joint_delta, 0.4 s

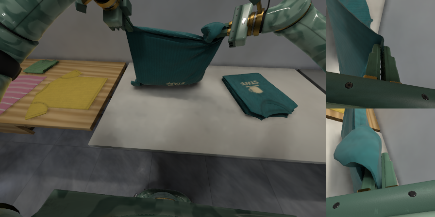R joints 95 42 -68 77 -74 55 -100, 674 -136 337, 45 82 -35, 73 -11 67, 5. L joints 105 35 -66 90 93 -102 -9, 661 178 354, 70 -9 -70, 71 0 71, 4. Torso joints 278. Base. Camera 166 6 487, 62 5 -78, 8 -100 0

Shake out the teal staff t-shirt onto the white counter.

R463558494603489485495495 L476551482606526480571496 B500500500
